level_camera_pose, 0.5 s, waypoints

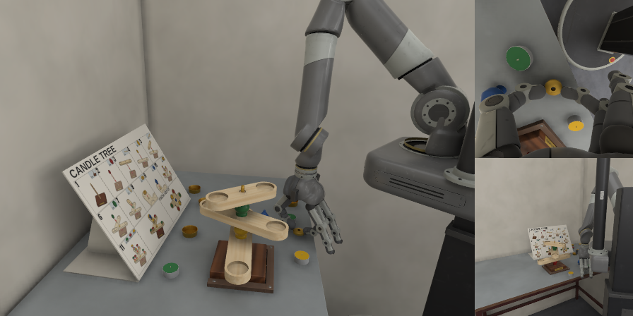R 196 527 837, 0 100 0, 80 0 -60, 25, tips 0 -26 157, 30 106 171, 0 22 159, -30 107 170. Base. Camera 544, 1 34 94, 100 -3 0
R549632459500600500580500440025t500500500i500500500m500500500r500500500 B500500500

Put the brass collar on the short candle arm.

R541609457500600500580500439010t500504499i500490504m500494499r500489506 B501500501
